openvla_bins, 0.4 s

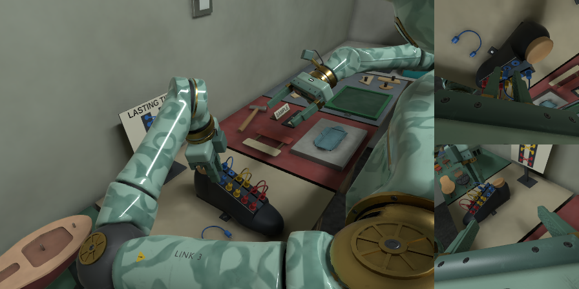R 177 -88 771, -77 63 4, -36 -49 80, 110. L -2 64 664, 26 71 65, 17 -70 69, 23. Base. Camera 549, -3 -83 -55

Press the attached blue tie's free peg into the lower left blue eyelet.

128 128 128 128 128 128 255 136 132 130 128 128 128 53 128 128 128
